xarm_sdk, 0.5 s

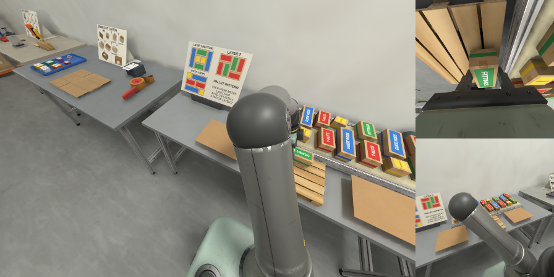R 499 32 31, 0 -50 -86, 100 0 0, 55. Base. Camera -1 188 550, 55 32 -78, 50 -86 0
arm.set_servo_cartesian([498.9, 32.3, 30.6, 180.0, 30.1, 89.9])
arm.set_gripper_position(422)
base.move(0.0, 0.0, 0.0)

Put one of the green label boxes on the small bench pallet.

arm.set_servo_cartesian([498.4, 33.2, 24.6, 179.9, 30.1, 90.1])
arm.set_gripper_position(538)
